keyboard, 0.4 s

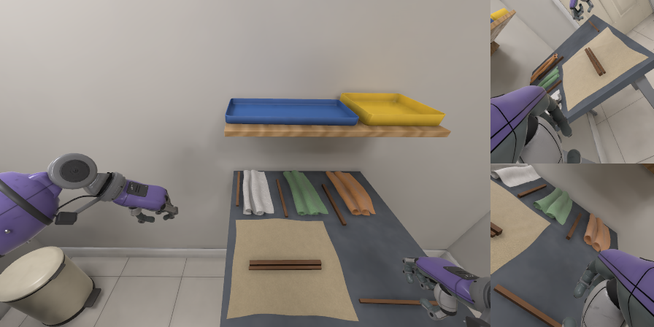R 379 479 174, 0 100 0, 3 0 100, 16, tips 17 25 107, 17 69 108, 6 43 74, -10 40 66. L -226 416 322, 1 99 17, -99 3 -16, 10, tips 18 -29 107, 18 -65 108, 6 -43 75, -10 -40 66. Base. Head 0 36. Camera 542, 0 58 81, 100 0 0

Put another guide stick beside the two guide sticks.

R> f19 x4 thumb 0 3 -1 index -1 -2 -1
